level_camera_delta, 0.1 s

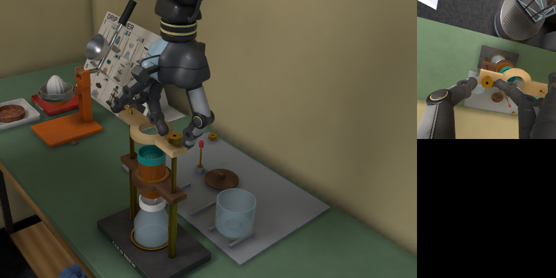R -37 433 752, -1 100 0, -77 -1 63, 38, tips 0 -32 176, 30 124 157, 0 30 178, -30 122 159. Base. Camera 771, 3 51 86, 100 -6 0

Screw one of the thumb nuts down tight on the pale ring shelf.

R500501500501448500499t500500500i500500500m500500500r500504496 B500500500
